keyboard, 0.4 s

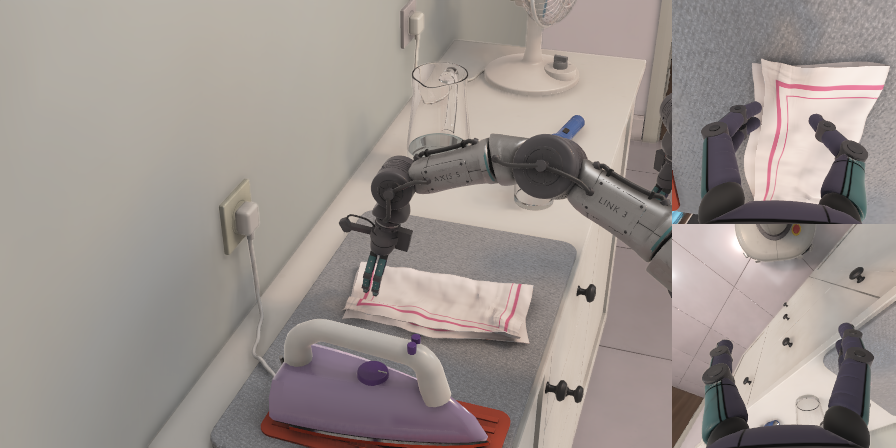R 475 825 1285, 0 100 0, -92 0 -40, 83, tips 0 -50 96, 8 49 97, -8 49 97. L 24 875 1217, -19 98 1, 29 5 96, 40, tips 0 27 96, 8 -23 97, -8 -25 97. Camera 1760, -2 54 84, 100 4 0

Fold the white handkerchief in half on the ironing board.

L> d82 r18 s17 k1 l6
